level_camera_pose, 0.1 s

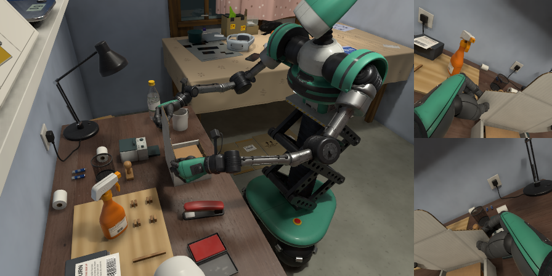R -185 659 1009, -3 42 -91, -100 0 3, 0, tips 15 40 124, 23 52 125, 6 54 125, -10 40 62, -21 40 55. L -111 662 775, -55 42 72, 79 -1 61, 0, tips 15 -41 124, 16 -53 125, 6 -44 71, -10 -40 63, -21 -40 57. Base. Camera 821, 0 58 81, 100 0 0
R454665502497542409400500503000t500500500i500500500m500500500r500500500l500500500 L472666444445542572579499561000t500500500i500500500m500500500r500500500l500500500 B500500500

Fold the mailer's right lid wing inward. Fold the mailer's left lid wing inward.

R455665502493542410400500507000t502517493i499493497m499490496r500500497l500500499 L473666444442542570576499565000t502485494i503515494m500500498r500500498l500499498
